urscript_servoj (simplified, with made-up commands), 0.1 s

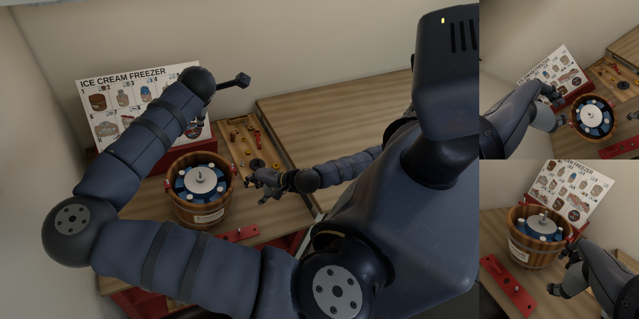R joints 2 37 -56 123 -21 -67 85, 381 -98 188, 19 24 -95, 97 -19 15, 37, tips 15 11 124, 15 82 125, 6 44 74, -10 40 66, -22 39 59. L joints 96 30 -87 108 69 -69 54, 524 1 499, -2 -4 -100, -87 50 0, 17, tips 15 -33 123, 23 -65 125, 6 -65 125, -10 -40 65, -21 -39 59. Torso joints 875. Base. Camera 105 395 1063, 36 -51 -78, -77 -64 6
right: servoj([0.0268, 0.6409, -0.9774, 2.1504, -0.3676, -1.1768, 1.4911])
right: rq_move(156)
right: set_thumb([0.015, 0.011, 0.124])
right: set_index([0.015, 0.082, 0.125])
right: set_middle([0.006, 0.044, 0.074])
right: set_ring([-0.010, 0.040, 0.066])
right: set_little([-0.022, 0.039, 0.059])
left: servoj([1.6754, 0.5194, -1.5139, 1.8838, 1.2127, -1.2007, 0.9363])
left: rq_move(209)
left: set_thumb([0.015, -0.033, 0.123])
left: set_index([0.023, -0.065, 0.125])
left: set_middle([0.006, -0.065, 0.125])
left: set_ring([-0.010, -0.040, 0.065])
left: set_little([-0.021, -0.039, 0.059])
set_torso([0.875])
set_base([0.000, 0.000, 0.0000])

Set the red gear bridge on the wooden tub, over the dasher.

right: servoj([-0.0423, 0.5258, -0.9832, 2.0110, -0.4926, -1.1649, 1.6385])
right: set_little([-0.021, 0.039, 0.059])
left: servoj([1.7515, 0.5634, -1.4486, 1.9145, 1.3355, -1.2621, 0.9125])
left: rq_move(188)
left: set_thumb([0.015, -0.026, 0.124])
left: set_index([0.024, -0.067, 0.126])
left: set_middle([0.007, -0.067, 0.126])
left: set_ring([-0.010, -0.041, 0.066])
left: set_little([-0.021, -0.039, 0.060])
set_torso([0.876])
set_base([0.000, 0.000, -0.0001])
